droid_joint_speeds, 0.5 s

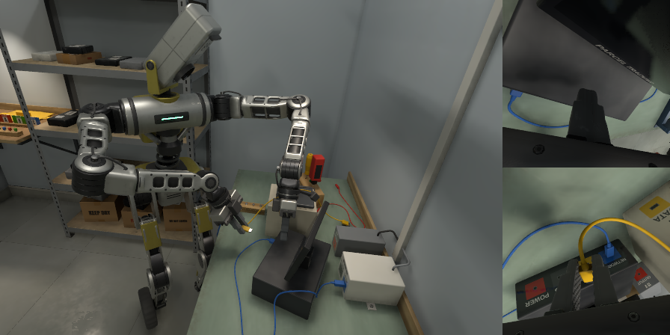R joints 83 12 -104 98 -118 47 -113, 425 116 103, 26 48 -84, -55 78 28, 15. L joints 101 47 -122 96 -90 41 102, 531 202 116, 33 -25 -91, 73 -54 42, 0. Torso joints 419. Base. Camera 1020 -239 697, -75 47 -47, 51 86 5

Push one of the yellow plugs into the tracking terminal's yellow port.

[-0.17, -0.63, -0.22, -0.76, -0.22, 0.18, 0.00, 1.00, -0.10, -0.04, -0.06, -0.07, -0.03, -0.12, -0.01, 1.00, -0.006, 0.000, 0.000, 0.000]
